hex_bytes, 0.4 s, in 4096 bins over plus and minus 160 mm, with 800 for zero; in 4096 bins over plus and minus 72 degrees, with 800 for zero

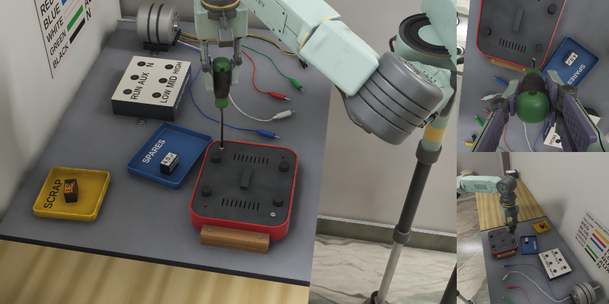R -12 661 909, 1 100 0, -99 1 -12, 31. Base. Camera 886, 0 68 73, 100 0 0

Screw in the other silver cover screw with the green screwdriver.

8017F58377FF80290BFE6800800800
